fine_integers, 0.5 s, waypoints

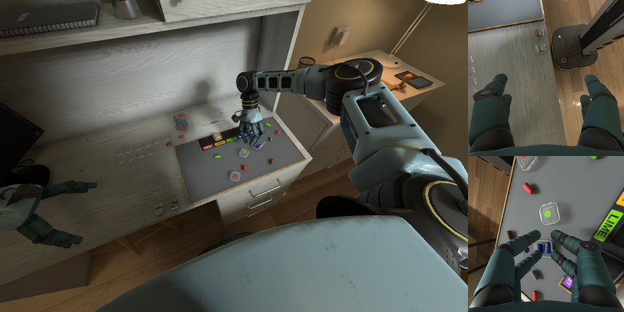R 472 -248 51, -45 7 -89, 83 40 -39, 14, tips 19 -15 131, 19 15 131, -19 15 131, -19 -15 131. L 345 294 164, -7 -42 -91, -99 17 -1, 112, tips 19 66 131, 19 -66 131, -19 -66 131, -19 66 131. Base. Head -22 57. Camera 118 -26 563, 50 -20 -84, -37 -93 0
47190,-24771,5103,-15006,-22442,2675,1392,1858,-1526,13133,1857,1486,13110,-1857,1507,13091,-1857,-1455,13101,34547,29398,16412,17922,-21287,4042,11170,1855,6610,13104,1857,-6607,13105,-1857,-6607,13105,-1857,6613,13102,0,0,0,-3827,9962

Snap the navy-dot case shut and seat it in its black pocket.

47691,-25178,8537,-20203,-17404,-1905,4255,1858,-2920,13131,1857,3000,13108,-1857,2920,13088,-1857,-2969,13099,34551,29423,16414,17917,-21281,4054,11170,1855,6611,13104,1857,-6607,13105,-1857,-6606,13105,-1857,6614,13101,5,5,0,-3824,9960
